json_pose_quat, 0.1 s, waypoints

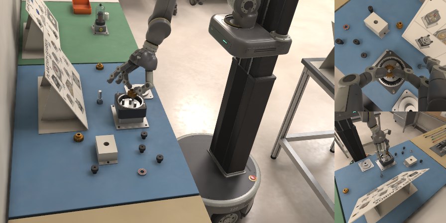R 578 120 153, 41 21 -89, 52 -86 3, 13, tips 0 -20 158, 30 95 176, 0 16 161, -30 95 176. Base. Camera 1038 1364 1044, -37 -72 -59, -92 37 12
{"arm": {"position": [0.578, 0.120, 0.153], "rotation": [0.049, -0.935, -0.264, -0.232], "gripper": 0.013, "thumb": [0.000, -0.020, 0.158], "index": [0.030, 0.095, 0.176], "middle": [0.000, 0.016, 0.161], "ring": [-0.030, 0.095, 0.176]}, "base": [0.000, 0.000, 0.000]}

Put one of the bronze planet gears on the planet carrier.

{"arm": {"position": [0.564, 0.085, 0.133], "rotation": [0.050, -0.935, -0.264, -0.230], "gripper": 0.000, "thumb": [0.000, -0.010, 0.153], "index": [0.030, 0.096, 0.176], "middle": [0.000, 0.002, 0.152]}}
